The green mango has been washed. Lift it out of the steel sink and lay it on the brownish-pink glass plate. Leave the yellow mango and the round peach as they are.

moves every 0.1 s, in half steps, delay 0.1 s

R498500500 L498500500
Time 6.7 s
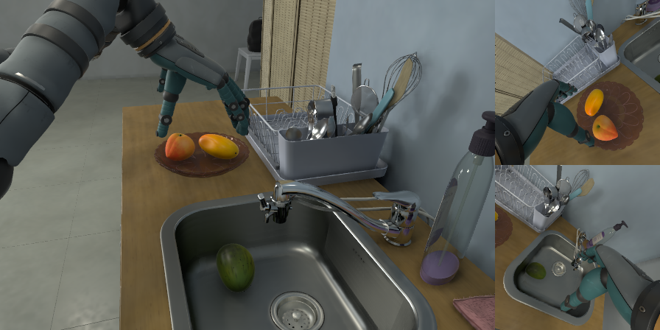C528 R482555380500600500596500528096t515488623i521606624m504606625r487607622l472604602e434542322 L462566470500600500404500472096t515512623i521394624m504394625r487393622l472396602e392549502

R497508506 L492500509
R500522512 L484500524
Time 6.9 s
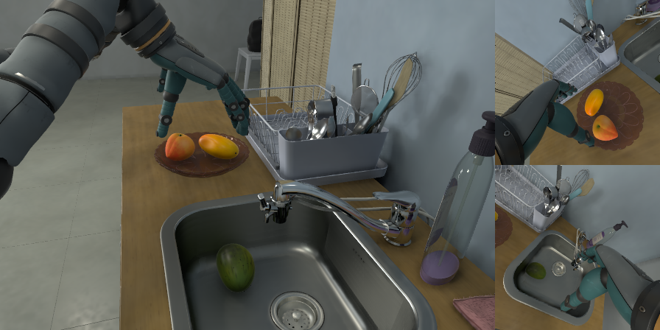C528 R482556380500600500596500528096t515488623i521606624m504606625r487607622l472604602e434543322 L462566471500600500404500472096t515512623i521394624m504394625r487393622l472396602e392549502

R500540522 L473498542
R501556531502502498500 L464498559
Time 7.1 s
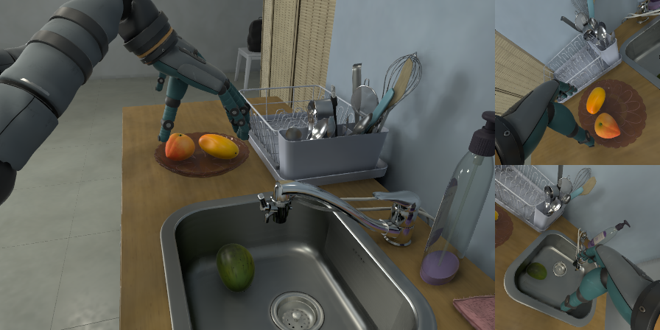C528 R483560382500600500596500528096t515488623i521606624m504606625r487607622l472604602e434544322 L459566475500600500404500472096t515512623i521394624m504394625r487393622l472396602e388549505

R504572537 L458500570
R505582541502502498500 L455500575
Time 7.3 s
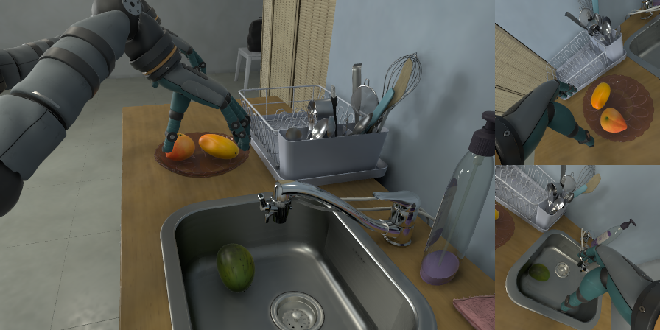C528 R483568387500600501596500527096t515488623i521606624m504606625r487607622l472604602e435548323 L455566483500600500404500472096t515512623i521394624m504394625r487393622l472396602e382551508

R507588544502502498500 L452498577
R509590540504502501500 L452500577
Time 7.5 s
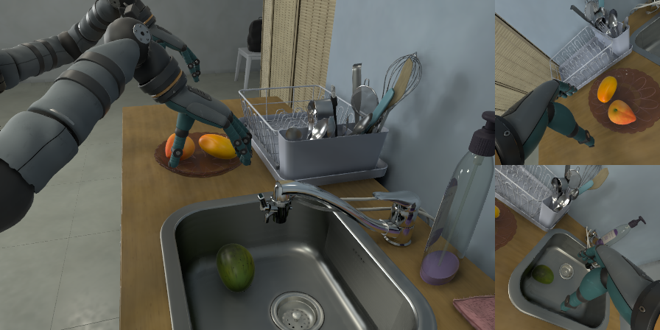C528 R484578392501600502597499526096t515488623i521606624m504606625r487607622l472604602e437551324 L450566492500600500404500472096t515512623i521394624m504394625r487393622l472396602e374552511

R512592535504502501500 L455500573
R515594529504504499500 L456498570
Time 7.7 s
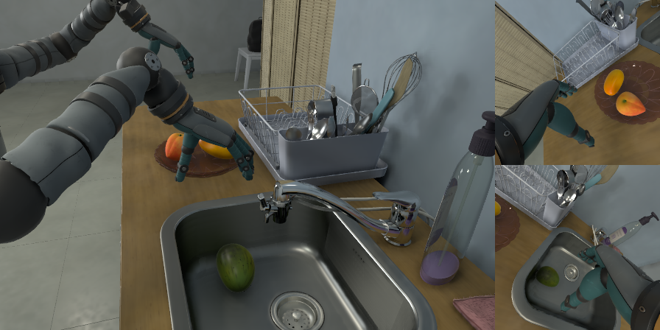C528 R486588396500600503597499525096t515488623i521606624m504606625r487607622l472604602e438556326 L445566500500600500404500472096t515512623i521394624m504394625r487393622l472396602e368553513

R516594525506504499500 L461498562
R519596518506504501500 L467498553
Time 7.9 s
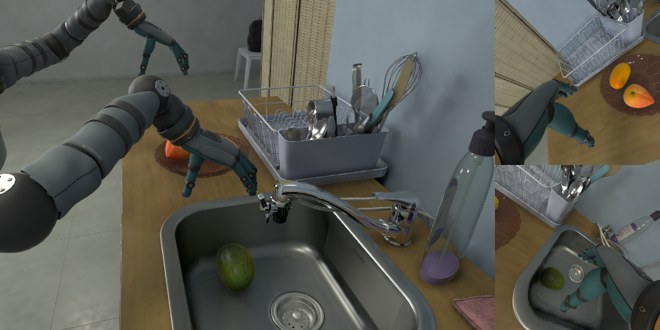C528 R488599399500600505597499524096t515488623i521606624m504606625r487607622l472604602e439561328 L441566508500600500404500472096t515512623i521394624m504394625r487393622l472396602e362553514

R522596512506506501500 L473500540
R523596508506506501500 L481500529
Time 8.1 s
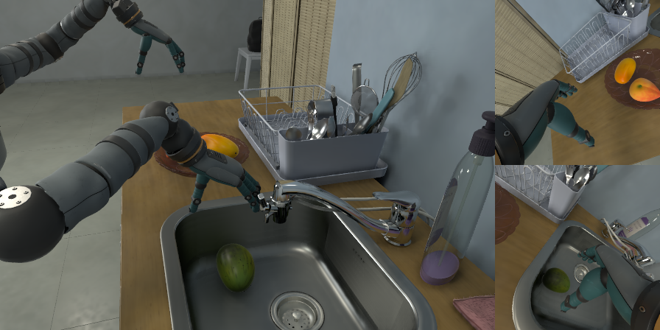C528 R490610401499600507598499522096t515488623i521606624m504606625r487607622l472604602e439565330 L438566513500600500404500472096t515512623i521394624m504394625r487393622l472396602e358554515

R520592503508506501500 L487498516
R516584499506504501500 L493498505
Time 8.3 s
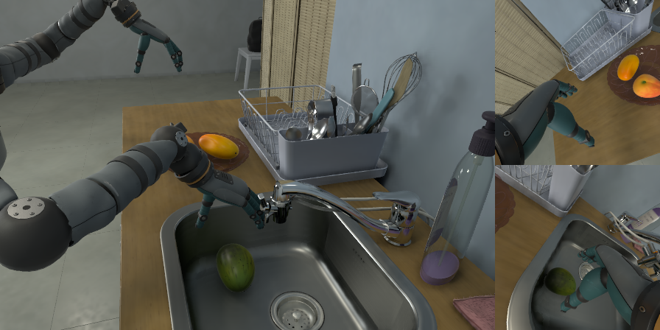C528 R493620402498600509598500520096t515488623i521606624m504606625r487607622l472604602e439570331 L436566515500600500404500472096t515512623i521394624m504394625r487393622l472396602e357554515

R513568498504504501500
R506550499504504501500
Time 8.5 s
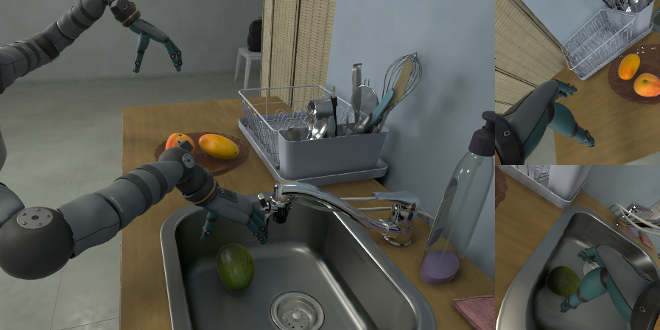C528 R494628402498599511598500519096t515488623i521606624m504606625r487607622l472604602e438574332 L436566515500600500404500472096t515512623i521394624m504394625r487393622l472396602e357554515

R503530496
hold
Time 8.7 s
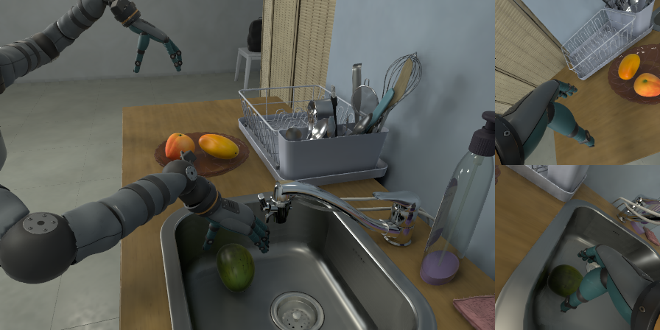C528 R495632402498599512598500518096t515488623i521606624m504606625r487607622l472604602e438575333 L436566515500600500404500472096t515512623i521394624m504394625r487393622l472396602e357554515

R498500498
hold
